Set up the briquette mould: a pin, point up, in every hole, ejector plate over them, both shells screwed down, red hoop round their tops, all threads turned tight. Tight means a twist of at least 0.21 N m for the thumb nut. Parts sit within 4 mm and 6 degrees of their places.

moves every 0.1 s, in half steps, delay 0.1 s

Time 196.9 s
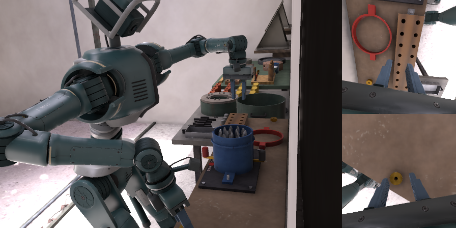C517 R499625427531594514540500409043e409556411 L561591581500600500410500544030e527545648

R501518516
R501526512
R500528504
R500518500
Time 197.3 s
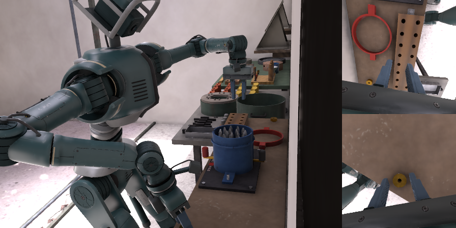C517 R499630430531594514540500409043e412555410 L561591581500600500410500544030e527545648

hold
hold
R500500500500500500460
R500500500500500500460
R500500500500500500460
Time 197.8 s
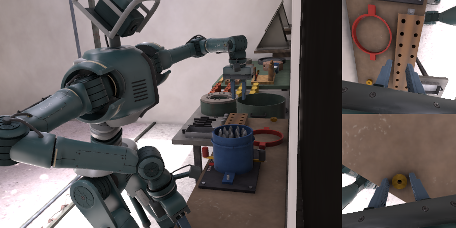C517 R499631429531594514540500409038e412555409 L561591581500600500410500544030e527545648

R500500500500500500466
hold
hold
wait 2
R502482502500496500500
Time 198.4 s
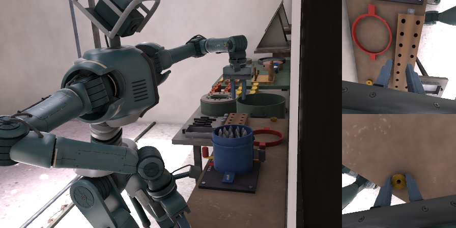C517 R499631429531594514540500409028e412555409 L561591581500600500410500544030e527545648

R506466510500488500500
R524464537500476500500
R545468568500466500500
R558476586500462500500
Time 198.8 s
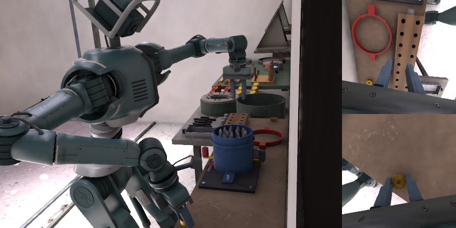C517 R502625435529594518552500415028e419553407 L561591581500600500410500544030e527545648

R560486594502462500500
R560490596502462500500
R560492594500462500500
R560494592500462498500
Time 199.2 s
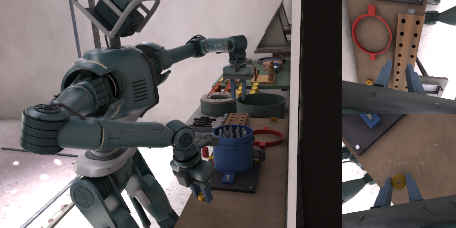C517 R515622455522594525575501434028e445548405 L561591581500600500410500544030e527545648

R560496594502462498500
R556498592502464500500e618488535
R554498586500466500500
R541498564500474498500
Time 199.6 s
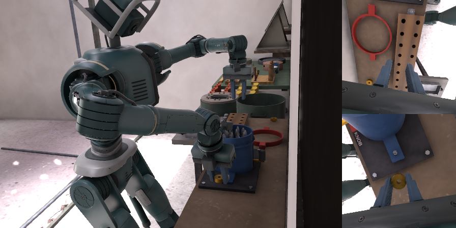C517 R527621473515594531589501455028e465546410 L561591581500600500410500544030e527545648

R528500541500482498500
R513500517
hold
hold
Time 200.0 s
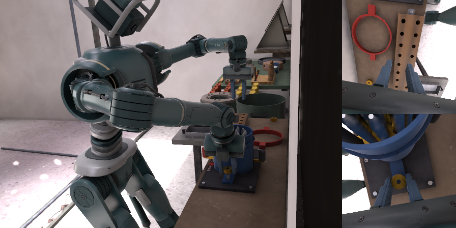C517 R534621483511594532595500468028e478546415 L561591581500600500410500544030e527545648

hold
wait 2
R500502502
R498504504
R498506502
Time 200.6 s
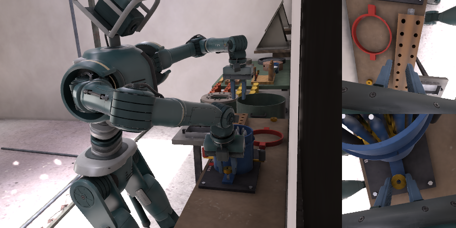C517 R533621483511594532595500468028e478546415 L561591581500600500410500544030e527545648

R500504500
R502506500
R500510500
R500512500
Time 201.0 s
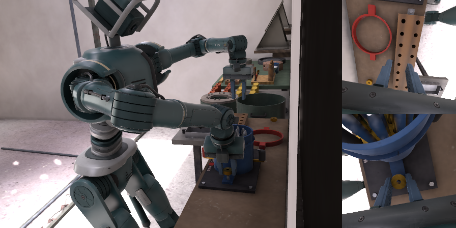C517 R533623484511594532595500468028e478547416 L561591581500600500410500544030e527545648

R500510500
R500508500
R500506500
hold
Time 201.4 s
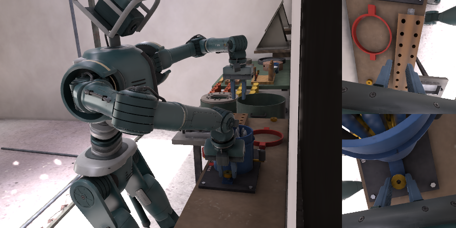C517 R534625484511594532595500468028e479548416 L561591581500600500410500544030e527545648

hold
L508506506498490500514
L517512513496480500500
R500500500 L529520525494464500500
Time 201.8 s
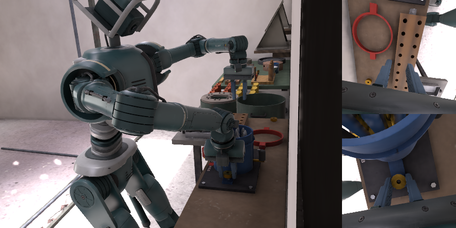C517 R533625483511594532595500468028e479548416 L562592582499600499408500539036e527545648

L543528534490450500500
L550534540488444501500
L552536542488442499500
L552536540488440499500
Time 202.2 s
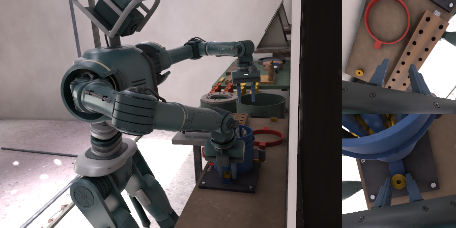C517 R534625484511594532595500468028e479548416 L572599589501600491400501502044e524548651

L554536542488438499500
L554538542488440497500
L554538542490440494500
L556538542492440492500
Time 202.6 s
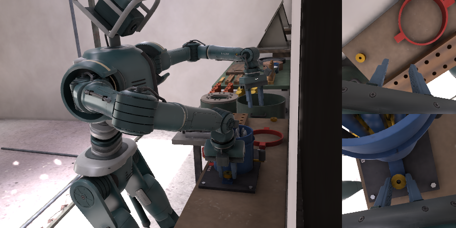C517 R533625484511594532595500468028e479548416 L586608600509598483413500451044e520551654

L556540544492440490500
L556542544492440488500
L556542544494440488500
L552542542494444490500e510502496
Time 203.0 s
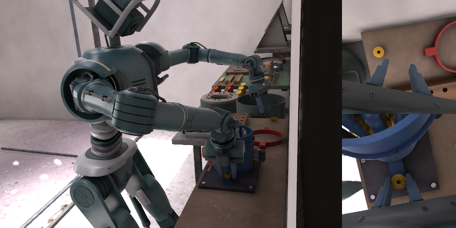C517 R533625484511594532595500468028e479548416 L598617609524596485444501417044e520553654

L550538540494448490500
L539526530496460490500
L521518519498474494500
L508508510498488498500
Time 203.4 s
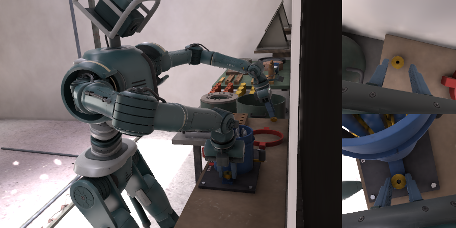C517 R533625484511594532595500468028e478548416 L606623616533594490471500404044e522554652

L502502502
L502500500500500500500
hold
L500502498
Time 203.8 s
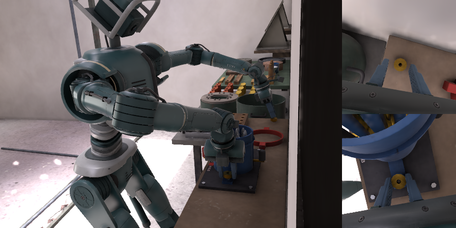C517 R533625484511594532595500468028e478548416 L607624617533594490474499403044e523554652

L500510494
L502520492
L502526494
L500526498
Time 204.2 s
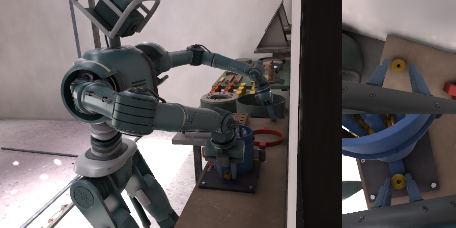C517 R533625484511594532595500468028e478548416 L607628615533594490474499403044e524555651

L500516500
hold
hold
L500500500500500500460
L500500500500500500460
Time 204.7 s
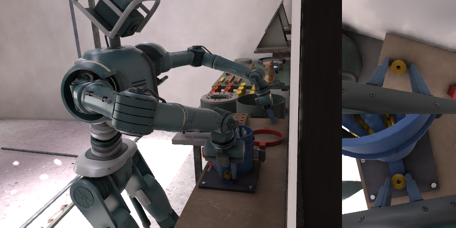C517 R533625484511594532595500468028e478548416 L607630615533594490474499403044e524556651

L500500500500500500460
L500500500500500500465
hold
hold
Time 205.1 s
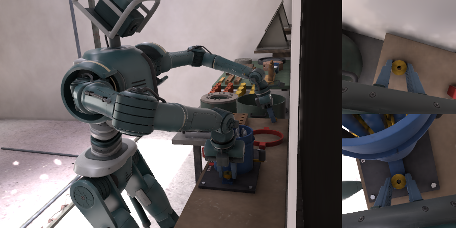C517 R533625484511594532595500468028e479548416 L608630615533594490474499403029e524556651

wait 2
L498484498500504500500
L496470492500512500500
L481464467500528500500
L462468442500542500500
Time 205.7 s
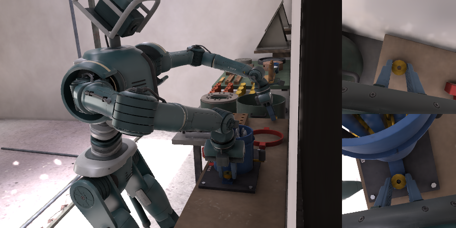C517 R533625484511594532595500468028e478548416 L607627615533594489470499405029e524555651

L449476422500548500500
L442486412500548500500
L438490409500550502500
L438490411498550502500
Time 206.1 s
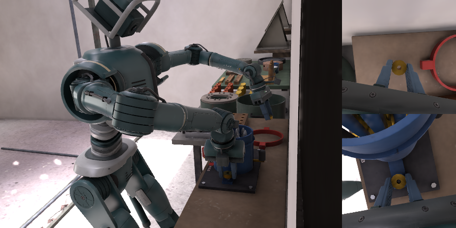C517 R533625484511594532595500468028e479548416 L596621598528594479439500421029e522554653

L438492411498548502500e516492489
L436494409500550500500
L438494411500550500500
L438496411498548502500
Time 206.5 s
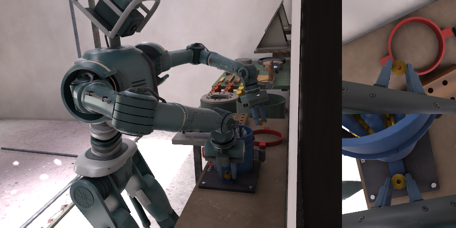C517 R533625484511594532595500468028e479548416 L582620578517594470414500449029e525553650

L438498411498548502500
L436500413500550500500
L436500413500550500500
L436500413500550500500e544502446
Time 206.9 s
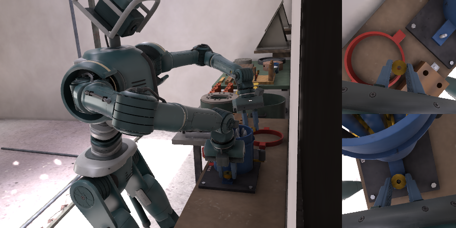C517 R533625484511594532595500468028e479548416 L568619559505594466401500485029e532555643

L438502415500548500500e544500442
L443502420498544500500e540502440
L455502440498534502500
L472500463500522502500
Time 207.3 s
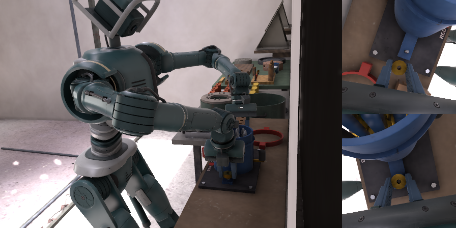C517 R533625484511594532595500468028e479548416 L553620538491594467403500525029e543555628

L487500483500510500500
hold
hold
hold
